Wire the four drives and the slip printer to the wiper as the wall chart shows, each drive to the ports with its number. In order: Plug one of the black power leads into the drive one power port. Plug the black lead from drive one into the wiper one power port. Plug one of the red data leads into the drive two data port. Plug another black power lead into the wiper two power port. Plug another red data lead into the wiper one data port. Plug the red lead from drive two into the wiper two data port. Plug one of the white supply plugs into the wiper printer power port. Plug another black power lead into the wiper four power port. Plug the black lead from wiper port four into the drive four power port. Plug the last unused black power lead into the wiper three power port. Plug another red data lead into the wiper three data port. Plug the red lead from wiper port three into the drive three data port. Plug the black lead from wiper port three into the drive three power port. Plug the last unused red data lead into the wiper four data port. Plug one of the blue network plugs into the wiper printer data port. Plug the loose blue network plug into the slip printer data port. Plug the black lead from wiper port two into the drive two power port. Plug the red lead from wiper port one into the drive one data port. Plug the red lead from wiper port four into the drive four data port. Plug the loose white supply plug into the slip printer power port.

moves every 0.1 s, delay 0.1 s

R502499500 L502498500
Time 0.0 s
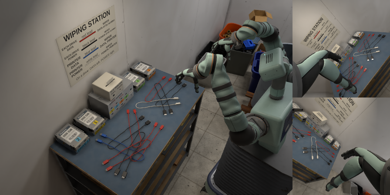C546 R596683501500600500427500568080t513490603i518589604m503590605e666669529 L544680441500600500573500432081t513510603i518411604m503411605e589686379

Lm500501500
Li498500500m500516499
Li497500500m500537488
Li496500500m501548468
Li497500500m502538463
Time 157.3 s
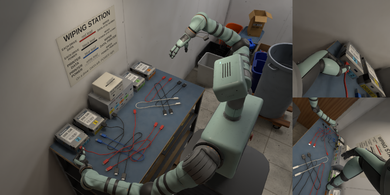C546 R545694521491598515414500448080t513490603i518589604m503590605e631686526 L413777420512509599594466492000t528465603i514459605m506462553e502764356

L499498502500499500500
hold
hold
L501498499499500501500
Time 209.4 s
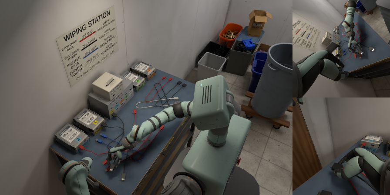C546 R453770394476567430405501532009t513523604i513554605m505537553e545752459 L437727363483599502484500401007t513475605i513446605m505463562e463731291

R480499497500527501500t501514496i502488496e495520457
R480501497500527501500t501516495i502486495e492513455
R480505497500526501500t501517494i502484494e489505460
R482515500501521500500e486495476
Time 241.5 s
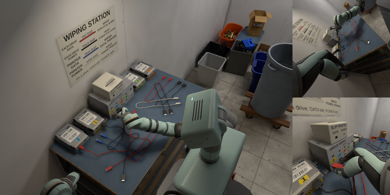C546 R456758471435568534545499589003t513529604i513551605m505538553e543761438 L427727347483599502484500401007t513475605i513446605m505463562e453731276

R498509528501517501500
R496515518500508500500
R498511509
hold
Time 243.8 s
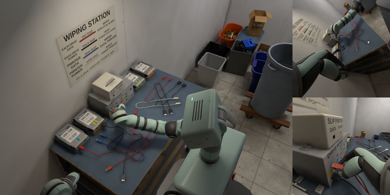C546 R452764480446571545562497578003t510529604i513551605m505538553e532754435 L427727347483599502484500401007t513475605i513446605m505463562e453731276

hold
R499498500500501500500
hold
hold
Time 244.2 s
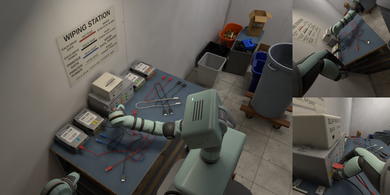C546 R452763479448571547565497576003t511529604i513551605m505538553e531753434 L428727347483598502484500401007t513475605i513446605m505463562e453731276

Rt507519493
hold
hold
R500499502496499500500
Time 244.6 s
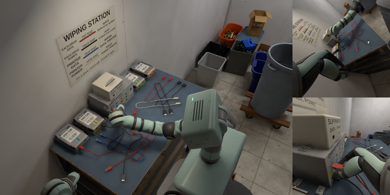C546 R452763479448571547565497576003t511529604i513551605m505538553e530753434 L428727347483598502484500401007t513475605i513446605m505463562e453731276

R499498503493499501500
R498498503492504503500
R498499503493508504500
R497499502498504501500
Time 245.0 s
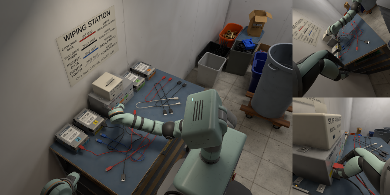C546 R452763480448574542569507572003t511529604i513551605m505538553e528752432 L428727347483598502484500401007t513475605i513446605m505463562e453731276

R497499502501500498500
R498499502499502500500
R498499502497506503500
R497499502497505503500t508519492
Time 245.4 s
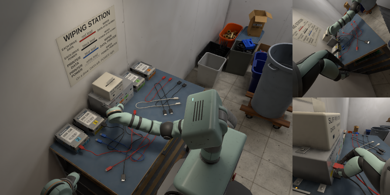C546 R451763480450575543572508569003t510529604i513551605m505538553e526750431 L428727347483598502484500401007t513475605i513446605m505463562e453731276

R498499502
hold
hold
hold
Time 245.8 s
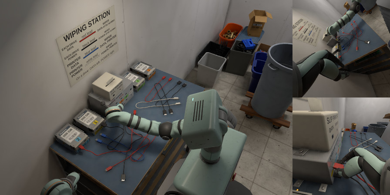C546 R451763479450575543573510568003t511529603i513552605m505538553e525749431 L428727347483598502484500401007t513475605i513446605m505463562e453731276

R500499502t505509497i502490497
R501499501500499500500t500500501i500499500
R501500501501496499500t500499500i500501500
R501499501502493498500t500499500i500502500
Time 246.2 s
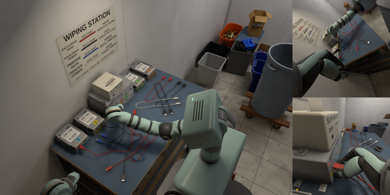C546 R451763480449575542570508571006t510527604i513553605m505538553e526750431 L427727347483599502484500401007t513475605i513446605m505463562e453731276

R504498499503492498500t500499499
R509497497503493499500t500498500i500502500
R511497495502493499500t501493500i500505500m500499504
R510498495502493498500t502492501m500500505
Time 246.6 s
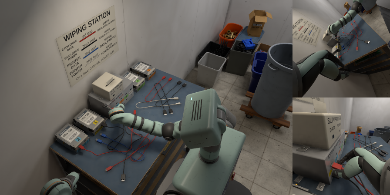C546 R453763478447575539563504578009t510525604i513556605m505538553e531755432 L427727347483599502484500401007t513475605i513446605m505463562e453731276

R509498495502493498500m500500505
R509497496502494499500t501497500m500500505
R506498498501496499500t501500500m500500504
Rm500499504
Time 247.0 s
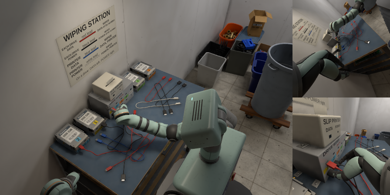C546 R456762476445575536556500583016t512519604i513559605m505537560e536758433 L427727347483599502484500401007t513475605i513446605m505463562e453731276

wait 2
Rt500502500i499498500
R501499501t500504500i499496500
R501500501t500504500i500495500
Rt500504500i500495500
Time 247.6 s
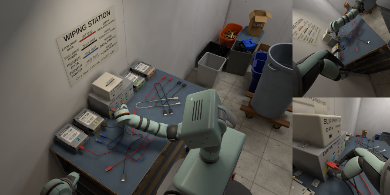C546 R456763476445575536556500583012t513522604i512557605m505536562e536758433 L427727347483599502484500401007t513475605i513446605m505463562e453731276

Rt500504500i500495500
R501499501i500495500
R501500501t500503500i501495500
R501500501t500504500i501496500
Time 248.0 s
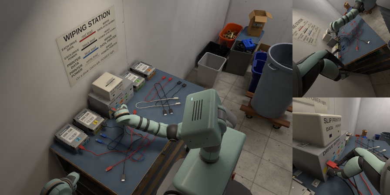C546 R456763477445575536556500583005t513526604i513551606m505536562e536758433 L427727347483599502484500401007t513475605i513446605m505463562e453731276

R499499502500502500500t500504500
R498497503500503500500t500504500i500498500
R497497503501503500500t500502499i500495498
R496497504501503500500t502508497i501489496m500500498
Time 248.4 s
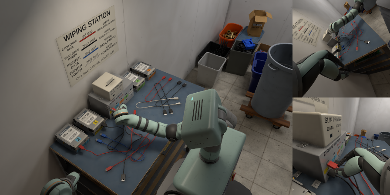C546 R455763477446575538558500581002t511528605i513550606m505536562e534757433 L427727347483598502484500401007t513475605i513446605m505463562e453731276

R496498504500503501500t504516494i503482493m500500497
R496498504500503501500t505517494i503483493
R495498505500503500500m500500497
R495499505t507516495i503483493m500500497
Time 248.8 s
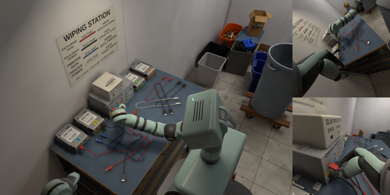C546 R454762478448575541562500579001t507529603i513548605m505536559e531755432 L428727347483598502484500401007t513475605i513446605m505463562e453731276

hold
Rm500500497
hold
hold
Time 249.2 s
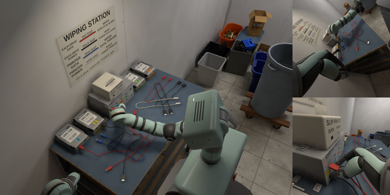C546 R454762478449575541563500578000t505530603i517548606m506537556e531754432 L428727347483598502484500401007t513475605i513446605m505463562e453731276

Rt509514497i499485494m500500498
hold
R498500502t510512497i500489495
R500501501t511503500i500500499m500500503
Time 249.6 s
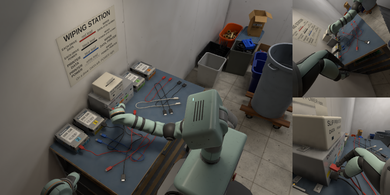C546 R453762479449575542563499578000t501530603i514544605m506537554e530754433 L427727347483598502484500401007t513475605i513446605m505463562e453731276

R501501500501499503500t511493501i498511500m500500504
R501501500503498506500t510490502i498515501m500500505
R502501500505498507500t512489502i498516501m500500505
R504501499505497507500t509492501i497514501m500500502
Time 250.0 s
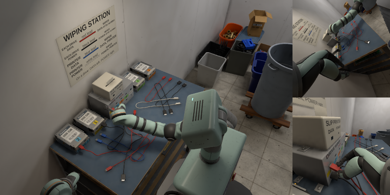C546 R453762478444571543561500579009t510523604i514554605m506536558e534757433 L427727347483599502484500401007t513475605i513446605m505463562e453731276

R507500497505497507500t502497500i499504500m500500502
R508499496505498507500t499500500i500499500m500500502
R508499496504498507500
R507499496504497506500
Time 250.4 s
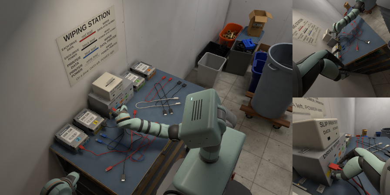C546 R455763477436561546558500581017t514519605i513560605m506536561e541761434 L427727347483599502484500401007t513475605i513446605m505463562e453731276

R505500497504498505500
R503500500502499502500
hold
hold
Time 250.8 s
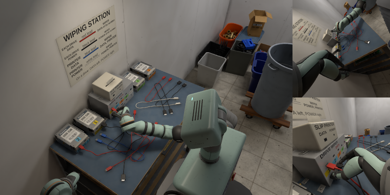C546 R457763476431556547556500583016t513519605i513559605m506536562e544763435 L427727347483599502484500401007t513475605i513446605m505463562e453731276

hold
Rt500506500i500495500
R501499500
R500500501t500506500
Rt500506500i500495500
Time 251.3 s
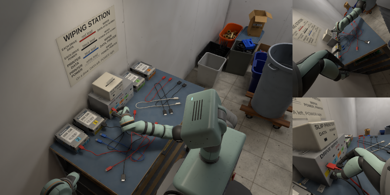C546 R456763476431556547556500583009t513524605i513555605m506536562e544763435 L427727347483599502484500401007t513475605i513446605m505463562e453731276

R501500501t500505500i500495500
R500500501t499505500i500495500
R499499501500502500500t500501500i500498500
R498498502500503500500t500506498i501495498
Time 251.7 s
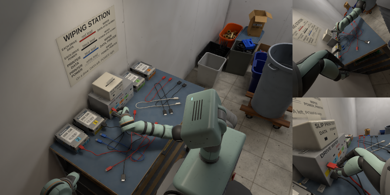C546 R456764477432556547556500583002t513529605i513550605m506536562e543762435 L427727347483599502484500401007t513475605i513446605m505463562e453731276

R497497503500503501500t501511496i502490496m500500498
R496497504500503501500t502513496i502488496m500500497
R495497505500503500500t503512496
R494499505500503500500t504513496i502488496m500500497
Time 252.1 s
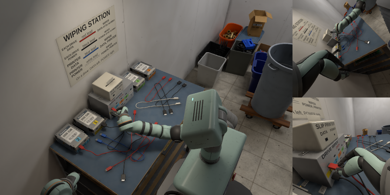C546 R455763477434556550560500580000t510531604i513550605m506537560e540761434 L428727347483598502484500401007t513475605i513446605m505463562e453731276

R493500505500503500500t504513495i502486495m500500497
R493500506t505514495i503485494
Rt506514495i503484494m500500497
hold
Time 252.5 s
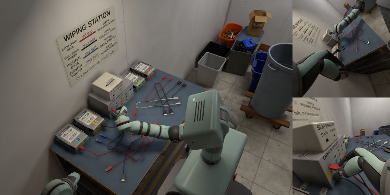C546 R454762478436556552563500578000t506533603i513551606m506537556e538760433 L428727347483598502484500401007t513475605i513446605m505463562e453731276

hold
R497500504m500500498
R498499503
R498498503
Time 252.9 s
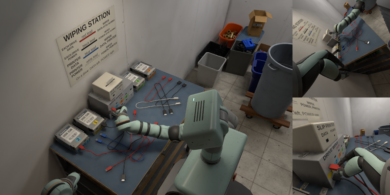C546 R454762478436556552563500578000t506533603i513551606m506537554e538760433 L428727347483598502484500401007t513475605i513446605m505463562e453731276

R498498504m500501499
R496498505
R493499507
R492500508
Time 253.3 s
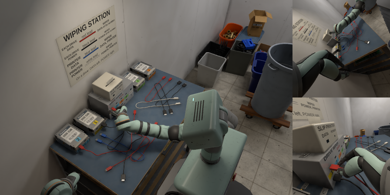C546 R454761478436556552563500578000t504533602i514551606m506538553e537759433 L428727347483598502484500401007t513475605i513446605m505463562e453731276

R492501508
R494501505
hold
hold
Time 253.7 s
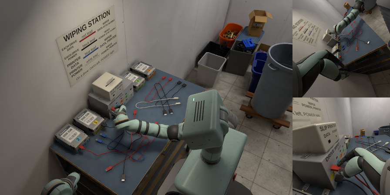C546 R453761479436556552563500578000t502534602i514548605m506538553e536758433 L428726347483598502484500401007t513475605i513446605m505463562e453731276

hold
R498501503500498501500
R500501502500497500500
R502501501500496500500
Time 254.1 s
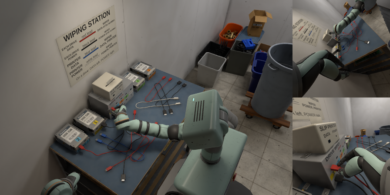C546 R453762479434556550561499579000t503534602i515548605m506538553e538759434 L427727347483599502484500401007t513475605i513446605m505463562e453731276

R504501500499496500500
R503500499
R502499499500499501500
hold
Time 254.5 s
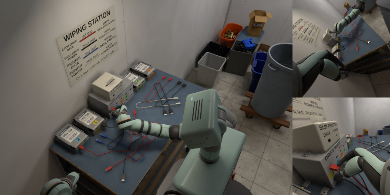C546 R454762478433556548558500581000t505533603i515548605m506538553e540761435 L427727347483599502484500401007t513475605i513446605m505463562e453731276

hold
Rt508513496i501486494
Rt507508498i500490496m500500502
Rt506499500i499499499m500499506
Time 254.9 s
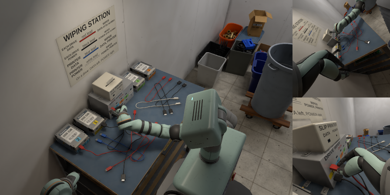C546 R454762478432556548558500581000t506534603i514548605m506538553e540761435 L427727347483599502484500401007t513475605i513446605m505463562e453731276

Rt506492501i499505500m499499507
Rt506491502i499506501m499499504
Rt507490502i499507501m500500502
Rt506492502i499507501m500500502
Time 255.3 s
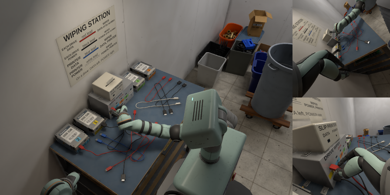C546 R454762478432556548558500581005t512526604i513551605m505536559e540761434 L427727347483598502484500401007t513475605i513446605m505463562e453731276

Rt502498501
R503497500t499501500i499503500m500500502
R509487497500499499500i500499500
R516477494499495498500i500498500m500500501e508504503
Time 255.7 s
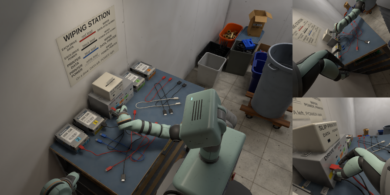C546 R456759477432557547557500582009t513524605i512556605m505536562e541761434 L427727347483599502484500401007t513475605i513446605m505463562e453731276

R522474495497486495500e518506513
R525474498495476491500e524505521
R526478501495471489500i500499500e526502525
R524481502497469488500e525498527
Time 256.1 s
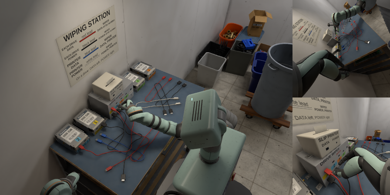C546 R465750475429567522529500596008t513525605i513554605m505536562e550764442 L427727347483599502484500401007t513475605i513446605m505463562e453731276

R522483502499468487500e522493528
R522485502500468486500e520490528
R521487502501468487500e519487528
R520488503502468487500e517484528
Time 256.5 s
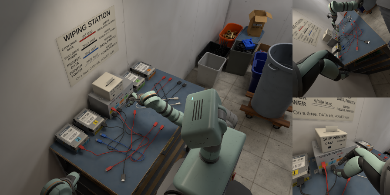C546 R474745475441580490482499598008t513525605i513554605m505536562e560760454 L427727347483599502484500401007t513475605i513446605m505463562e453731276

R519488503504468487500
R519488503505469488500
R519489502507469489500
R518489502508468490500
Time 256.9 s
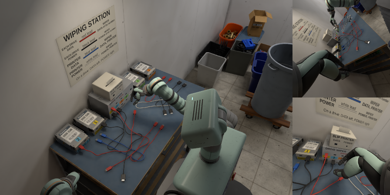C546 R484740475470592475434499575008t513525605i513554605m505536562e567752464 L427727347483599502484500401007t513475605i513446605m505463562e453731276

R518489501509468491500e508482517
R519489501510468492500e506484514
R519489500511469493500e506485512
R519489500512469494500e506486511
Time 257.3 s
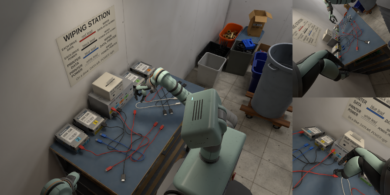C546 R491737475490597479409499541008t513525605i513554605m505536562e570745471 L427727347483599502484500401007t513475605i513446605m505463562e453731276

R520489500512468496500e506488509
R521489499512468498500e507490507
R523488499513469499500e509492506
R525488499513469500500e510493505
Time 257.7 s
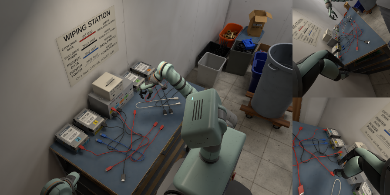C546 R500733476499600497400499494008t513525605i513554605m505536562e574741474 L427727347483599502484500401007t513475605i513446605m505463562e453731276

R527488500512470502500e513494505
R527488500511473503500e515495504
R524489500509478503500e514495503
R520491500506484502500e512495503
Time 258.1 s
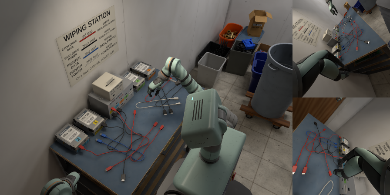C546 R511728476493599513411499455008t513525605i513554605m505536562e581739475 L427727347483598502484500401007t513475605i513446605m505463562e453731276

R512494500503491501500e506497502
hold
R501498500
hold
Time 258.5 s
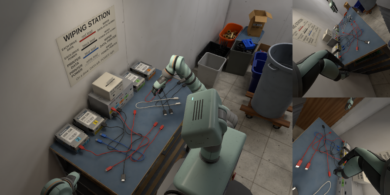C546 R514727476491598515414500448008t513525605i513554605m505536562e582738476 L427727347483599502484499401007t513475605i513446605m505463562e453731276

hold
B500496500
B500489500
B500482500
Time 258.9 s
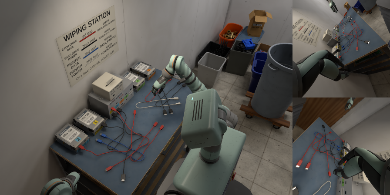C546 R514726477491598515414500448008t513525605i513554605m505536562e584738478 L428727348483599503484500401007t513475605i513446605m505463562e454731277

B500475500
B500467500
B500460500
B500454501
